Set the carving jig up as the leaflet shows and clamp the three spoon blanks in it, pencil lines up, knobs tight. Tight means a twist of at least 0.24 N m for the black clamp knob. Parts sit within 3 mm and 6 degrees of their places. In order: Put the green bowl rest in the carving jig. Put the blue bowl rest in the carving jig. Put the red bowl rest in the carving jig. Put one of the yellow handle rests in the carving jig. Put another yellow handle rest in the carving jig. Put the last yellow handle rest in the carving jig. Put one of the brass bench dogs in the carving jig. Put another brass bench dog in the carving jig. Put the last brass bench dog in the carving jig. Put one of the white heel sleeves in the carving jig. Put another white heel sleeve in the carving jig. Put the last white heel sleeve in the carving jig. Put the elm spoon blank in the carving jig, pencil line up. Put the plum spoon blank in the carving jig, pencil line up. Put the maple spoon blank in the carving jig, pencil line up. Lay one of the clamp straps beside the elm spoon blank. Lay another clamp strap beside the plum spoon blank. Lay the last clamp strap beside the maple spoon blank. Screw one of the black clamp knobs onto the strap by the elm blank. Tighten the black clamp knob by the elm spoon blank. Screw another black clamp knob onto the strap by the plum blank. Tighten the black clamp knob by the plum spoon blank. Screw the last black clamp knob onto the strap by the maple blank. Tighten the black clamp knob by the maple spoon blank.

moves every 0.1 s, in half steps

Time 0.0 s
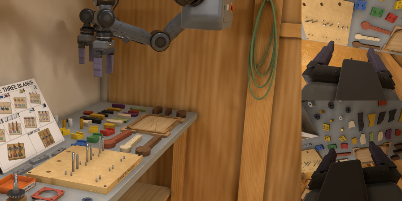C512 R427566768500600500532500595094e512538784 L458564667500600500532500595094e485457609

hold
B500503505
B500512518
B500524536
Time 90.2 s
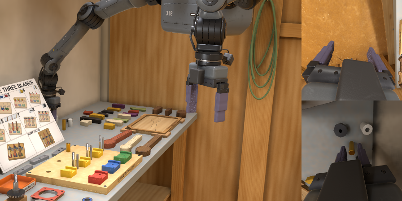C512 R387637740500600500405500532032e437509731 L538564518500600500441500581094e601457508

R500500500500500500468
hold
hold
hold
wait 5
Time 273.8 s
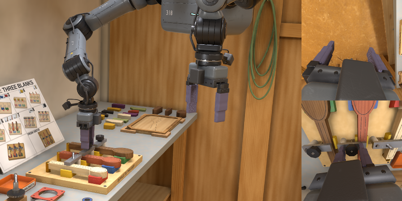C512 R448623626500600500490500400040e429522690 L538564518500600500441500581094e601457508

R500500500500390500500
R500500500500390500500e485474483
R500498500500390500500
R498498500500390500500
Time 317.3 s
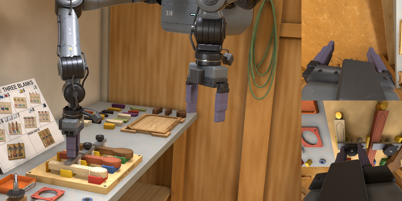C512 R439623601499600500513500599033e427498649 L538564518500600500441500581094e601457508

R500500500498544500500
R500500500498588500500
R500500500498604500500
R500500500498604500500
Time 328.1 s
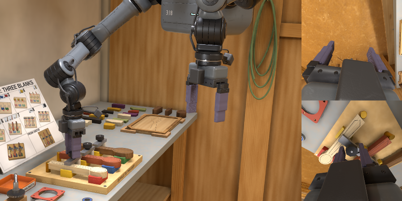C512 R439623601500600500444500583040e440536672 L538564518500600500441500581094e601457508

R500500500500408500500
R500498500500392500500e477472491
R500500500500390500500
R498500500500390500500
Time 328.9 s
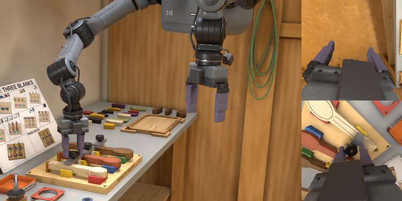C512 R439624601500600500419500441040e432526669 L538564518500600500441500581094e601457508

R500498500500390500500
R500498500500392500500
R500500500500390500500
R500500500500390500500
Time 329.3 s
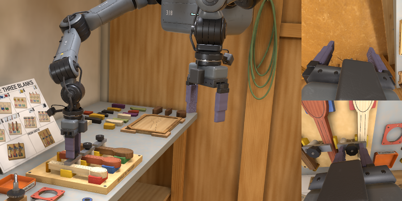C512 R439623601500600500489500401040e430520666 L538564518500600500441500581094e601457508

R500500500500390500500
R500500500500390500500e488464479
R500500498500390500500
R500498500500392500500
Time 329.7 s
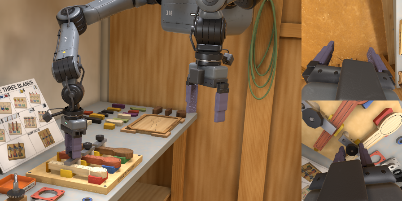C512 R439623601499600500567500426040e427513661 L538564518500600500441500581094e601457508

R502500500500392500500
R500500500500390500500
R500500500500390500500
R500500500500392500500
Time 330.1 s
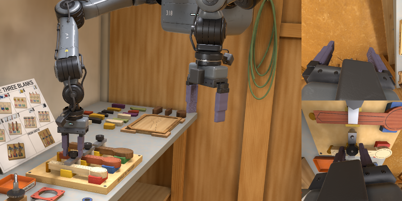C512 R439623601499600500600501500040e426506657 L538564518500600500441500581094e601457508

R500500500500390500500
R498498500500390500500e499490494
R500498500500390500500e500500498
R500500502502392500500
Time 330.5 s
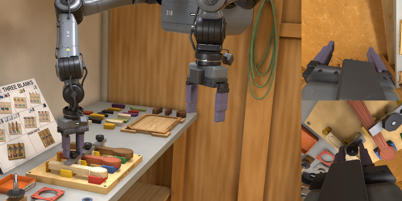C512 R439623601499600500567501574040e426503654 L538564518500600500441500581094e601457508

R500500498500398500500
R500500498500436500500
hold
hold
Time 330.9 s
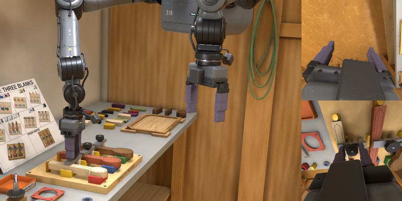C512 R439623601499600500524500597040e427499650 L538564518500600500441500581094e601457508

R500500502500500498460
hold
hold
hold
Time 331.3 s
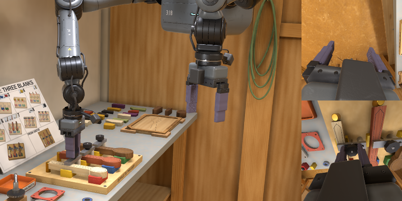C512 R439623601500600500524500597033e427499651 L538564518500600500441500581094e601457508

R500500500
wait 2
R500500500500546500500
R500500500500592500500
R500500500500606500500
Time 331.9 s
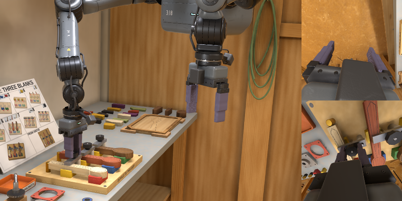C512 R439623601500600500555500583033e426502653 L538564518500600500441500581094e601457508

R500500498500604500500
R500500498500606500500
R498500498500606500500
R498500498500606500500
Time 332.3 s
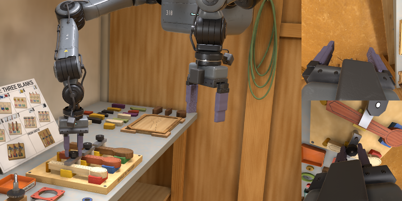C512 R439623601500600500598500518033e427509659 L538564518500600500441500581094e601457508

R498500498500606500500
R498500498500606500500
R498500498500608500500
R496500497500606502500
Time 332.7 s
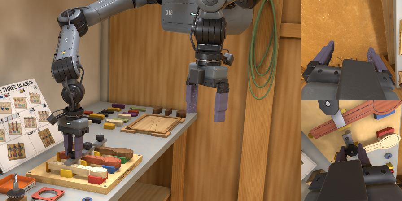C512 R440623601500600500581500441033e428516663 L538564518500600500441500581094e601457508

R496500497500606502500
R496500497500606502500
R496500499500608502500e508522512
R496500499500606502500
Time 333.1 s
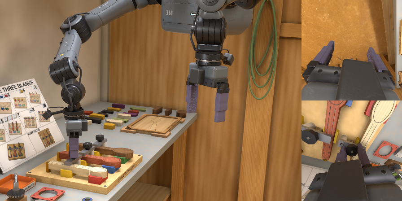C512 R440624601500600500513500401033e431522667 L538564518500600500441500581094e601457508

R496500499500606502500
R496500499500606502500
R496500499500606500500
R496500501500606500500
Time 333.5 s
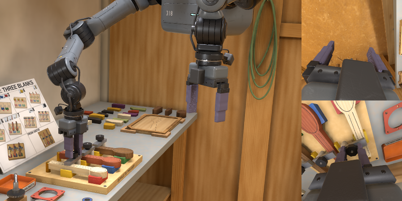C512 R440624601500600500437500422033e434528669 L538564518500600500441500581094e601457508

R496500501500608502500
R498500502500608502500
R498500500500608500500
R498500498500608500500
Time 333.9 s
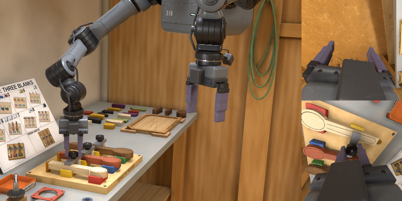C512 R439624601499600500400500491032e437533671 L538564518500600500441500581094e601457508

R498500498498602500500e513516505
R498500498498564500500
R498500500500524500500
hold
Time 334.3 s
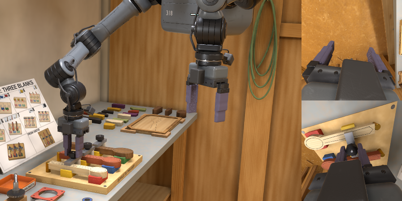C512 R439624601500600500407500538033e439536672 L538564518500600500441500581094e601457508

hold
R498500500500502502515
R498500500500502502507
hold
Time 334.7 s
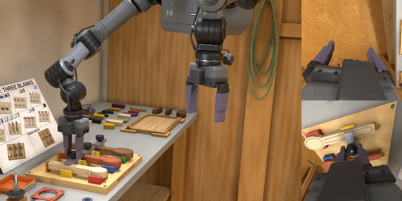C512 R439624601500600500408500538033e439536672 L538564518500600500441500581094e601457508

hold
hold
hold
R502498498500500500540
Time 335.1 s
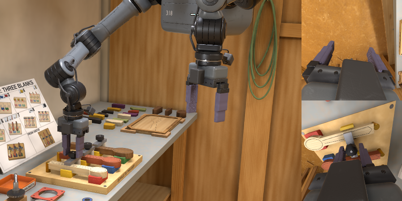C512 R439624601499600500408499539040e439536672 L538564518500600500441500581094e601457508

R500480498500500500540e490486498
R500458498500500500540e476470497
R507436497500500500540e465454493
R519420496500500498540e458440486
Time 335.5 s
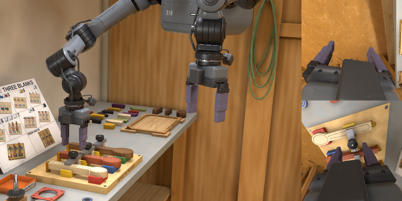C512 R441613601499600499408499539065e435530672 L538564518500600500441500581094e601457508

R537414487500500498536e460432474
R552416482e467426459
R554424482e472424454
R545432486e478426457
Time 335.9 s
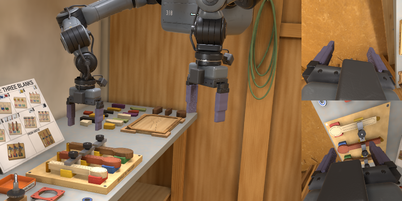C512 R451595597499600499408500539094e427514665 L538564518500600500441500581094e601457508

R528448493e483438470
R513464496e490454480
R507482497e496476489
hold
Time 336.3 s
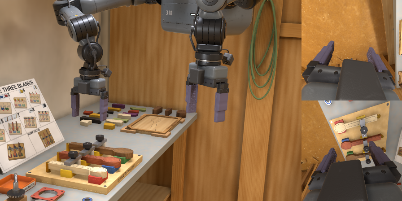C512 R454588596500600500408500539094e424504660 L538564518500600500441500581094e601457508

hold
hold
hold
hold
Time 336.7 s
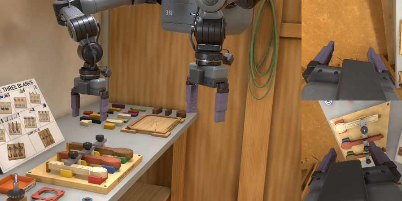C512 R454589596500600500408500539094e424504660 L538564518500600500441500581094e601457508

hold
hold
hold
hold
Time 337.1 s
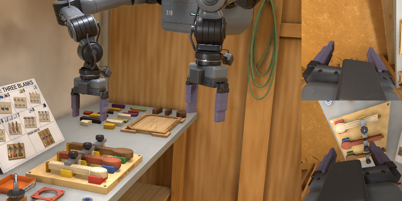C512 R454589596500600500408500539094e424504660 L538564518500600500441500581094e601457508

done
